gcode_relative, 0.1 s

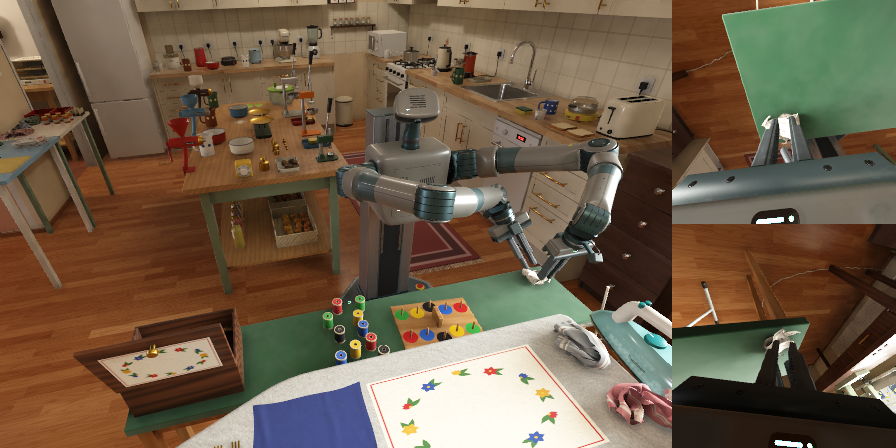R 480 261 841, 51 35 -78, -2 91 40, 18. L 548 267 843, -26 -2 -96, -1 -100 2, 18. Base. Camera 1242 -607 1633, -82 21 -54, 27 96 -3

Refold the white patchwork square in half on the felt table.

T1 G91 G1 X0.5 Y0.8 Z-0.2 A-0.1 B0.2 C0.0 S17.6
